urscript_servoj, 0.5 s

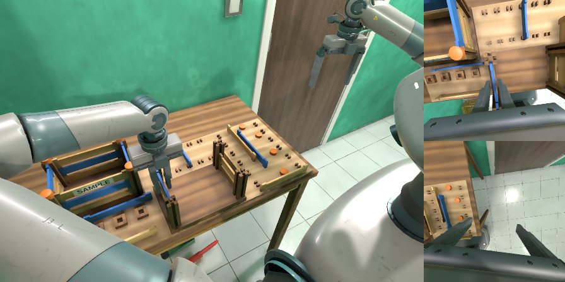R joints 106 72 -81 102 -80 112 -126, 506 -499 264, 0 0 -100, -37 -93 0, 128. L joints 116 40 -116 123 103 -73 71, 500 186 131, 0 0 -100, -8 -100 0, 22. Torso joints 627. Camera 61 303 713, 62 -40 -68, -54 -84 1
servoj([1.8464, 1.2592, -1.4122, 1.7836, -1.3885, 1.9604, -2.1992]) # right
rq_move(0) # right
servoj([2.0283, 0.7002, -2.0174, 2.1386, 1.7944, -1.2751, 1.2420]) # left
rq_move(212) # left
set_torso([0.627])

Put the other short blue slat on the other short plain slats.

servoj([1.8458, 1.2591, -1.4125, 1.7825, -1.3890, 1.9597, -2.2004]) # right
servoj([2.0619, 0.6425, -1.9629, 2.0313, 1.8870, -1.3337, 1.1904]) # left
